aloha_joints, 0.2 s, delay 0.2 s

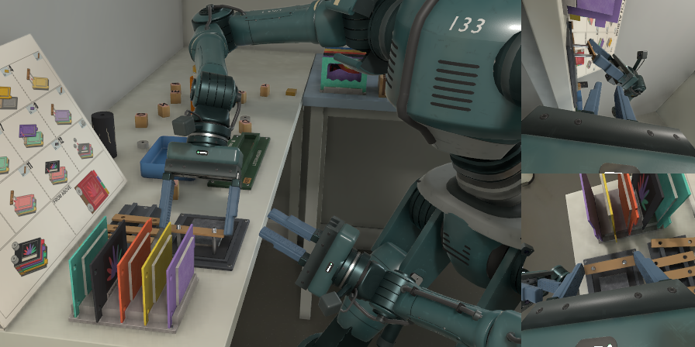R joints 75 56 -91 123 -116 51 20, 438 -116 59, 36 44 -83, 79 -61 1, 89. L joints 37 30 -102 106 78 55 35, 335 -64 57, 58 -74 35, -32 19 93, 24. Torso joints 343. Base. Camera 753 637 517, -45 -79 -42, -87 48 2
[0.641, 0.532, -1.788, 1.855, 1.370, 0.956, 0.603, 0.22, 1.307, 0.980, -1.580, 2.145, -2.029, 0.891, 0.351, 0.81, 0.343, 0.000, 0.000, 0.000]

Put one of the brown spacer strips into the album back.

[0.641, 0.532, -1.788, 1.855, 1.370, 0.956, 0.603, 0.22, 1.247, 0.967, -1.600, 2.113, -2.098, 0.845, 0.355, 0.78, 0.343, 0.000, 0.000, 0.000]
